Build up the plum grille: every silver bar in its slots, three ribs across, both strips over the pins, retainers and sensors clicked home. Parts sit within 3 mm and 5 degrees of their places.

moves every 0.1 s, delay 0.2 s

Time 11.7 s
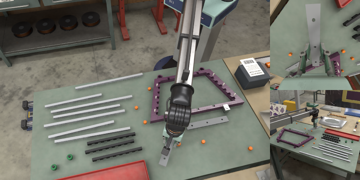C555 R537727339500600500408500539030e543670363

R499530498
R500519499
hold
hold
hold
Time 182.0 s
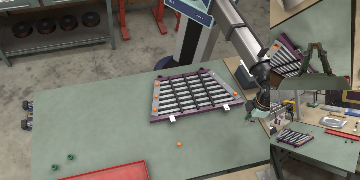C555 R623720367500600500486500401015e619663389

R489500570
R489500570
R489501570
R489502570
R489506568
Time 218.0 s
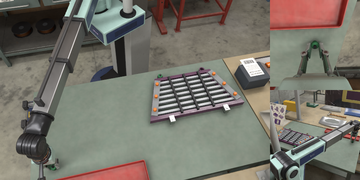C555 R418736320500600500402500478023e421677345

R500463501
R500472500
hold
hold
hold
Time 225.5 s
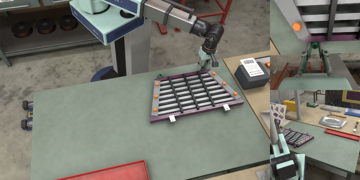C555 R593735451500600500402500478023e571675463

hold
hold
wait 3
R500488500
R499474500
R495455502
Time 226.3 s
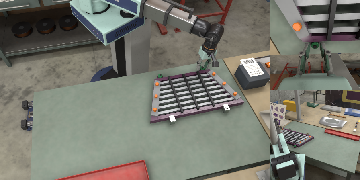C555 R593734451500600500402500478033e571675463

R489443506500500500540
R480437511500500500540
R472436516500500500540
R465438519500500500540
R462442521500500500529
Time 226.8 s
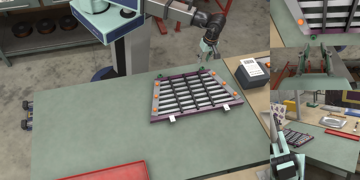C555 R589716453500600500402500478055e566658466

R465451519
R471461516
R481475510
hold
hold
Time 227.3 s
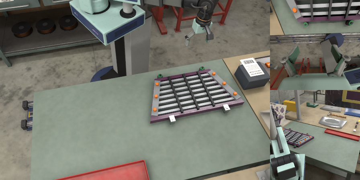C555 R577696460500600499402500478096e554643472

hold
hold
hold
hold
hold
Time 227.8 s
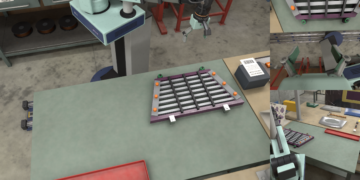C555 R575694461500600500402500478096e554642473

hold
hold
hold
hold
hold
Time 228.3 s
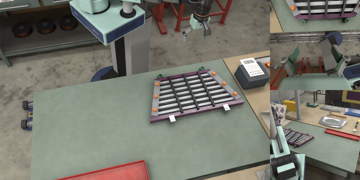C555 R575694461500600500402500478096e554642473

done
